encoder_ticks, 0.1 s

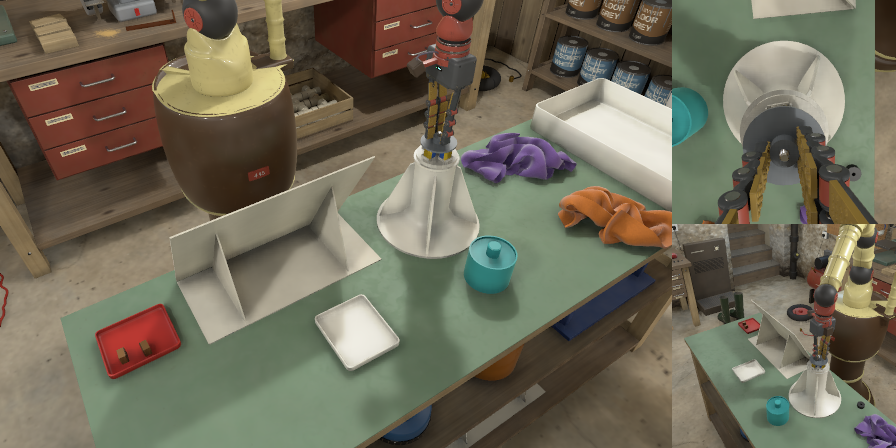R joints -28 17 25 85 0 52 -60, 564 289 1040, 0 0 -100, -100 3 0, 24. Torso joints 257. Camera 1241 -362 1637, -63 36 -68, 51 86 -2
1725,2246,2329,3020,2049,2642,1365,24,257

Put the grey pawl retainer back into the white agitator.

1726,2248,2331,3021,2049,2636,1365,0,257
